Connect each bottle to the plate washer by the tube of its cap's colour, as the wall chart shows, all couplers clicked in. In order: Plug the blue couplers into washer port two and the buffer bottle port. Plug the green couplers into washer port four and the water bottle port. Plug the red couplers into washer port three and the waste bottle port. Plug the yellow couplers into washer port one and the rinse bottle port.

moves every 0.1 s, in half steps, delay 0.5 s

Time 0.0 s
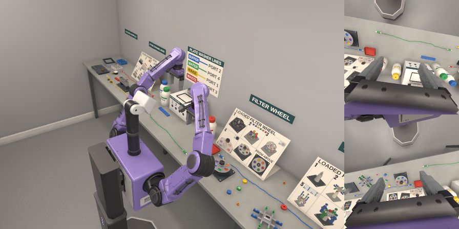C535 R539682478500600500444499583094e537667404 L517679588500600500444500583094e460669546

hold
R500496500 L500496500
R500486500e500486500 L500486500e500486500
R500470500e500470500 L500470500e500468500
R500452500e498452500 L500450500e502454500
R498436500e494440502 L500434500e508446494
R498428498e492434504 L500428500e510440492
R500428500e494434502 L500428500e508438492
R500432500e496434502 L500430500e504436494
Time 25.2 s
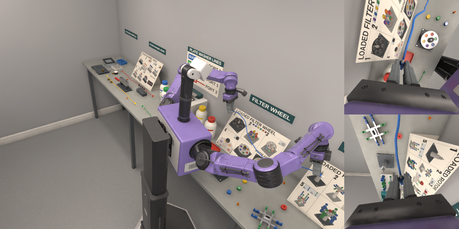C535 R677700428520596480563503578014e599664393 L604700552518598489428505430014e533660610

R415476601509466516500 L475476593465490465500
R417476601510466514500e509484524 L477474591465490465500
R425478592510468514500 L477476585469492467500
R433480582508472512500 L480480575471492471500
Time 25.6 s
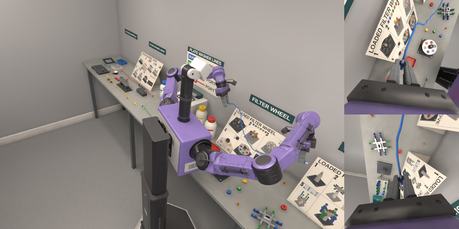C535 R663695446515598488545503589014e597660394 L600696568539587470433504426014e509676623

R446484566506478510500 L484482562477494475500
R458488551506484508500 L488486548481496481500
R473492533504490506500 L493490532488498488500
L495496516494498494500
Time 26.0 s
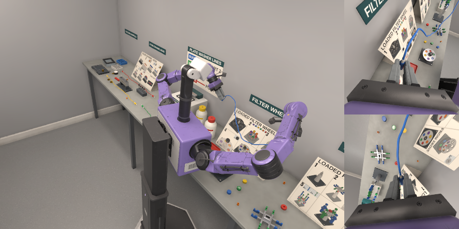C535 R652692460510599494530502595014e597657397 L597692580554573458437502422014e495686624

hold
L500500500
hold
hold
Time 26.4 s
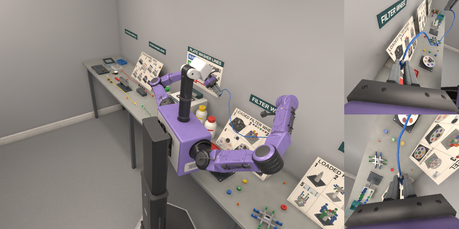C535 R643689471505600498518501598014e599655401 L594690590565559451440500420014e483694622

hold
hold
B499500499
B496500494
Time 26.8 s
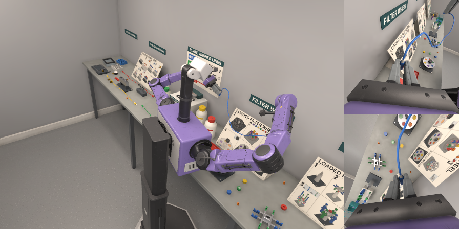C535 R642689471505600499517500598014e599655402 L594690591566557451440500420014e482695622

B492500486
B487500476
R496500496 L498498496 B481501467
R496500494 B476501458
B471501451
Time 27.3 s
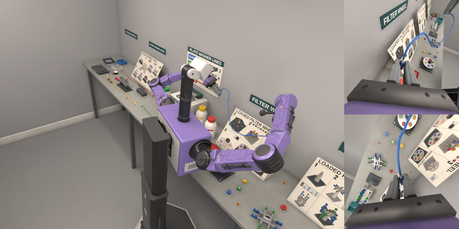C535 R642689471504600499518501598014e598655401 L594690591565558451440500420014e483695622

R496498496 L498498496 B467502446
B463502438
B461502431
B458503427
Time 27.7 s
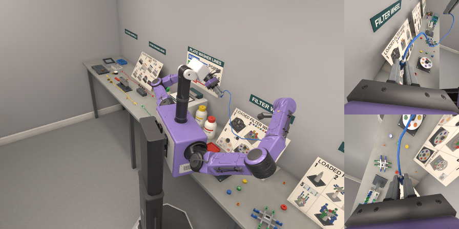C535 R635689460504600498525501597014e589655395 L596690583562558446434500425014e486695622

B455503421
R498500498 B452504418
B450504415
R496498500 B449504413
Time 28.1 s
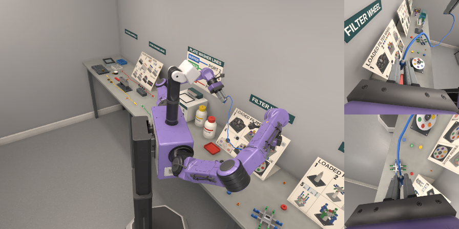C535 R615689436504600498540500591014e561655380 L597690563552558437423500436014e495695620

L498498500 B449504414
B450504413
B450504413
B451504416
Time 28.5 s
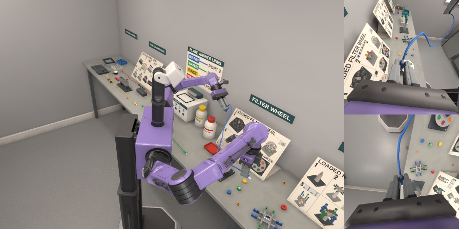C535 R582689409503600497560500580014e519655367 L594690537536558427410500455014e506695616

L500500502 B453504419
B455504423
B458504428
B461503435
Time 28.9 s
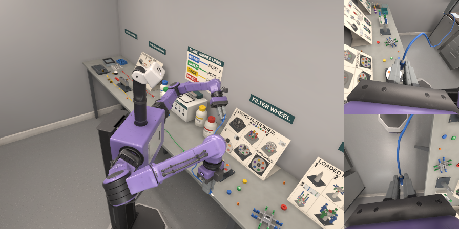C535 R534689387503600496580500560014e455655365 L581689507515558420402500482014e521695606

B465503441
R504500502 L504502502 B469502448
B473502454
B478502463
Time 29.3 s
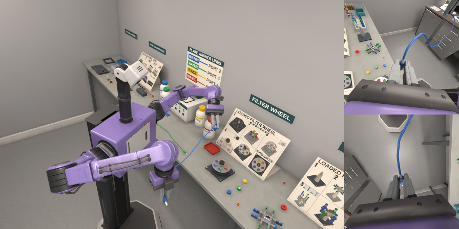C535 R492689380502600496591500541014e411655377 L565689486496558418400500505014e529695596

R504500500 L504500502 B482502470
B488501480
B493501488
R506500500 L504500502
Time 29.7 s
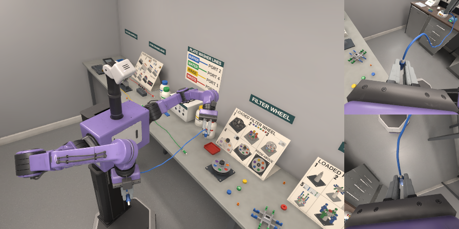C535 R463689381501600495597500526014e382655390 L551689474484558420402500520014e533695589

L504502500
hold
hold
hold
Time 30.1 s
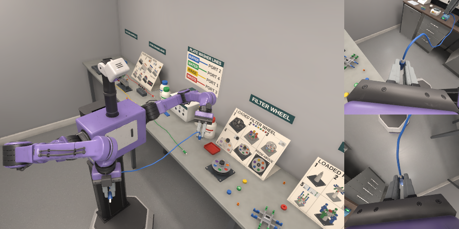C535 R451689383501600495598500520014e371655397 L545689471479558421403500526014e534695586

hold
hold
hold
B500500500
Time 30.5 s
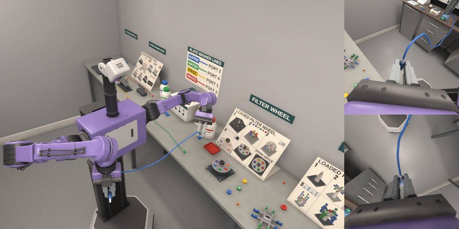C535 R452689382500600495598500519014e371655397 L546690471478558421404500527014e534695586

B499500501
B493500505
B484500511
B474499520
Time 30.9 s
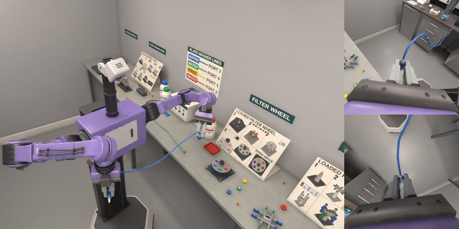C535 R451689382501600495598500519014e371655397 L545689470478558421404500527014e534695585

B464499531
L496496510 B455498538
R500496508 B448497542
L498498506 B442496547
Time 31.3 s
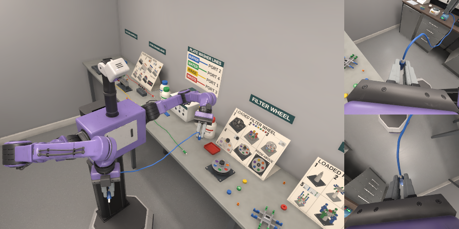C535 R450689383500600496598501519014e369655399 L544690472478558421404500527014e532695587

B436496548
B431496549
B427495550
B426495551
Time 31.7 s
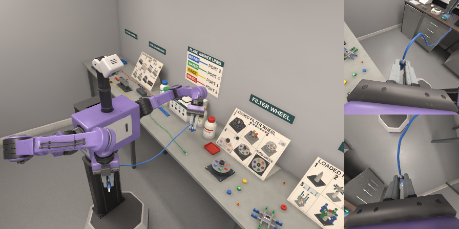C535 R448689396501600495597500526014e367655405 L536690491483558420402500520014e520695601

B425495549
B427495547
B429496545
B434496542
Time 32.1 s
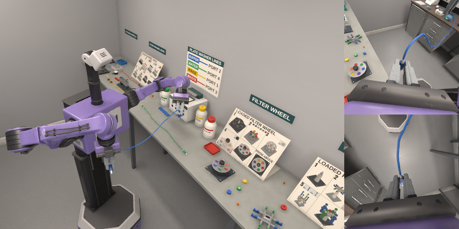C535 R443689422501600496592500540014e361654419 L515690529496558418400500505014e479695639

B438497538
B445497535
B452497528
R502502496 B461498524
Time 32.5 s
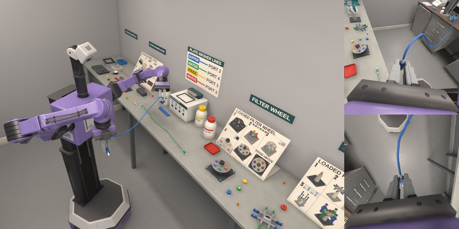C535 R432689447502600496585500553014e352654432 L489689563508557418400500491014e437695666

B469498517
R502502494 L504502494 B479499511
B489499506
R504502496 B499499504
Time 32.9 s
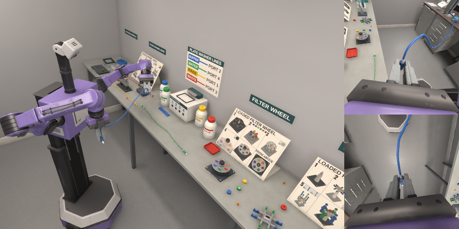C535 R422688464503600496579500562014e344654441 L465689585516557420402500480014e404695682

B507499511
B513499524
B519499538
R504500504 B525500550
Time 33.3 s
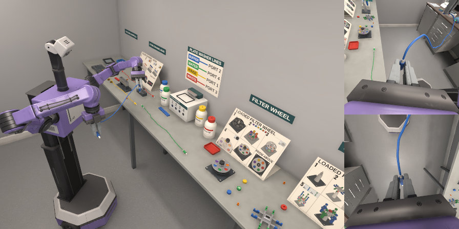C535 R416688470503600496576500564014e339655444 L455689593519557420403500477014e390695687

L502500506 B531501560
B536502571
R506500502 B540502577
B544503583
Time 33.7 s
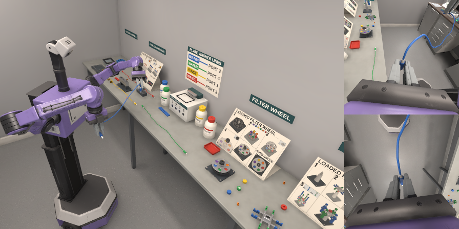C535 R422689471503600496575500567014e343655443 L458689595521558421403500474014e390695688

B547504588
L498500504 B549505592
B550505592
R500500504 B550505590
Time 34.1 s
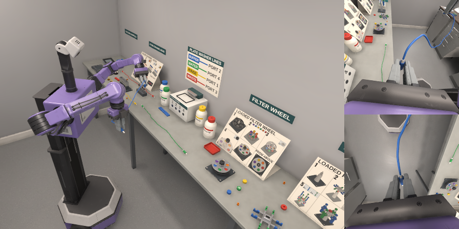C535 R448689483504600497564500577014e372655443 L464689611533558425409500459014e384695692

B549505588
B548505585
B546505580
B543504572
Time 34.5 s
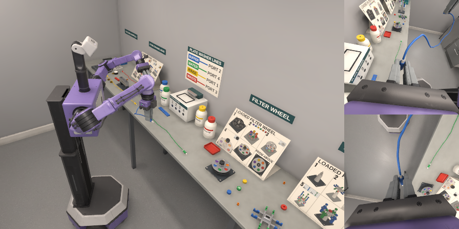C535 R487689514504600498541500591014e428654457 L469689641552558437422500437014e369695698

L500500500 B538504564
B533503555
R496498494 B528503546
B522502534
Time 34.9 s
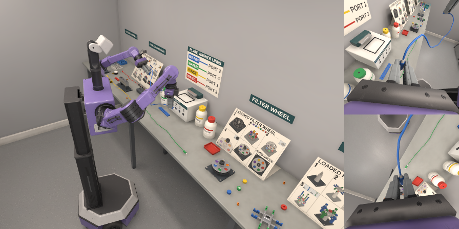C535 R514689549504600499518500598014e470654479 L466689668565558451440500420014e355695700

B516502524
L500498496 B509502514
R498498494
L500498494
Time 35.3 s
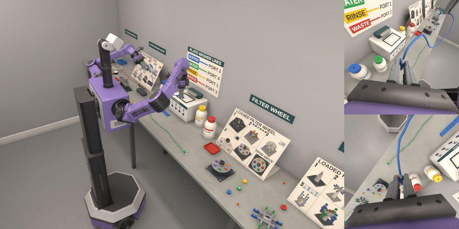C535 R527689575504600499503501600014e492654497 L461690686572558461453500412014e347695699

hold
hold
L502500502
hold
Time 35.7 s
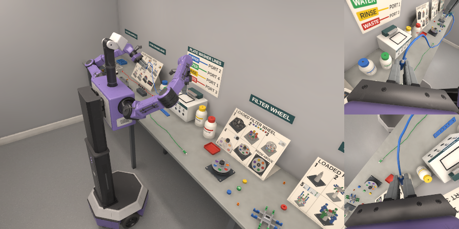C535 R532689586505600500497501600014e504654508 L459690693574558466458500409014e344695699

hold
hold
B500500500
hold
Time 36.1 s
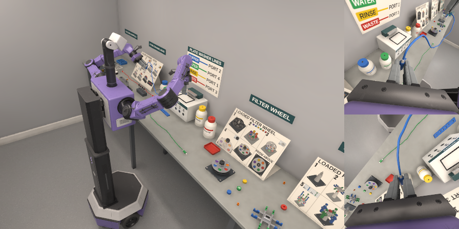C535 R531689585505600500497500600014e504655508 L459689692574558466458500409014e344695699

hold
R495500518500494498500 L509500516500498498500
R487500540502488492500 L523498539498496496500
R478498571504478486500 L542498567498492492500
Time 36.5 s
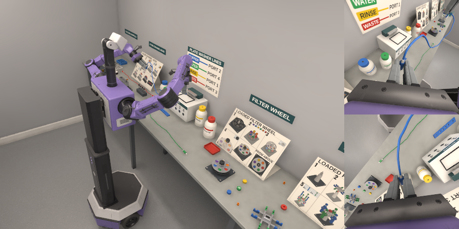C535 R531689585505600500497500600014e504654508 L459689692574558466458500409014e344695699

R469498599507468482500 L557498596496488490500
R462498621509462478500 L568498616496484488500
R458498633509456476500 L576496628496482486500
R454500639511454476500 L580494635496482486500
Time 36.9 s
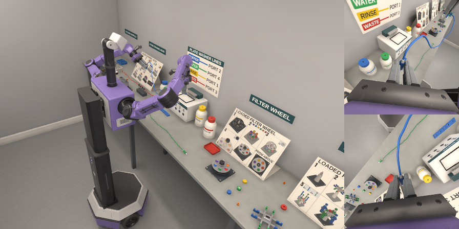C535 R531689587506600500494500600014e504654509 L460689694575557466459500409014e344695699

R454506641511454476500 L582494637497480484500
R454522641511456476500 L582496637497480484500
R454544637511458476500 L584502637497480484500
R456572621509464480500 L580526619497480484500
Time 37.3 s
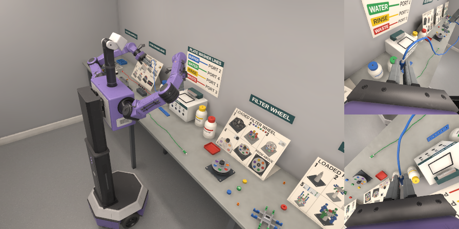C535 R527688601514599504480499598014e505651516 L468689707579553469464500407014e349692702

R463600599509470484500 L575558590497480484500
R470624571506480490500 L557590538496484488500
R476640547 L532610485498488492500
R481648529 L510620442
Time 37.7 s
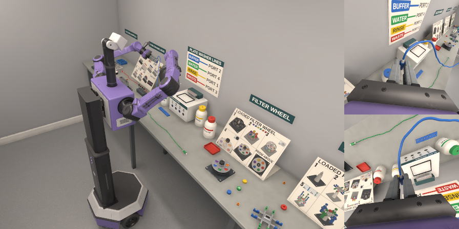C535 R519691625526595514455499589014e505648534 L482688730586545476473500404014e363687706

R483650519 L493622418
R486642514 L487614414
R488628512 L487602420
R492606510 L490584432
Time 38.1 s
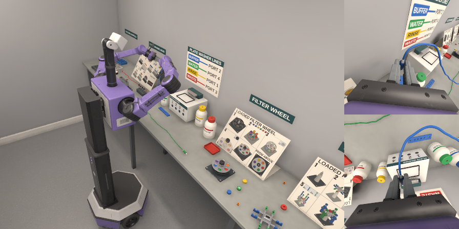C535 R514708638531593521444500583014e509653544 L493699740591539483482500402014e370689708

R494586508 L492566446
R496558506 L493546462
hold
hold
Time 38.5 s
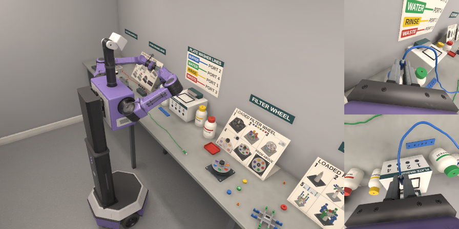C535 R512730641531593521443500582014e513660550 L491717728591538485484500401014e362694707

hold
L500500498
hold
hold
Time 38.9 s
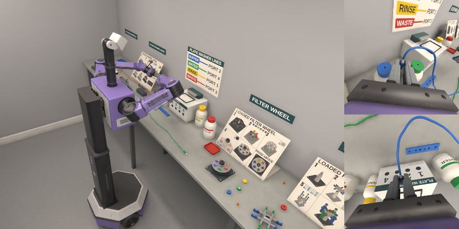C535 R511741642531593521443500582014e514665553 L490726721591538485483500401014e360696706

hold
hold
hold
hold
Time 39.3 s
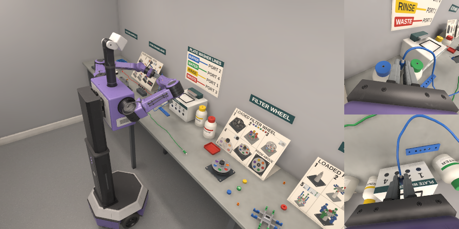C535 R511741642531593521443500582014e514665553 L490726720591538485483500401014e360696706

R504514506
R507530516
R511550526500498500500
R515564536
R517574541
R519578543
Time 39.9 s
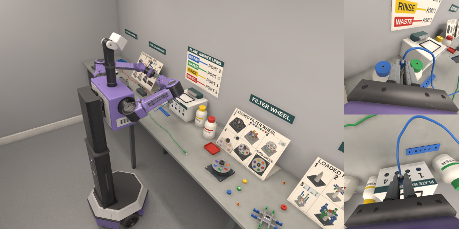C535 R511741642531593521443500582014e514665553 L490726720591538485483500401014e360696706

R517574537
R513566528
R509556518e503540522
R506546508
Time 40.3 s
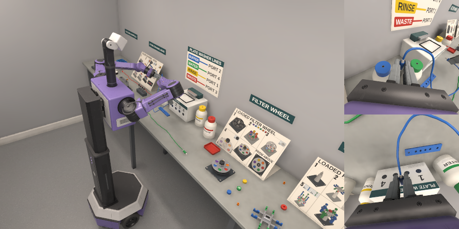C535 R513747646531593521443500582014e515668557 L490726720591538485483500401014e360696706

R504536504
R504526502
R506516504
R508508504
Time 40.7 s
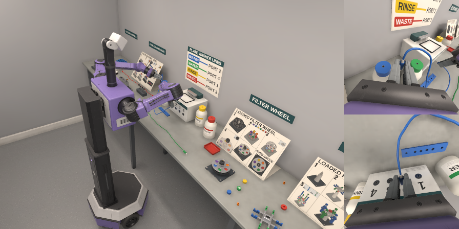C535 R515759652531593521443500582014e515675564 L490726720591538485483500401014e360696706

R508504506
R510502506
R512500506
R512498506
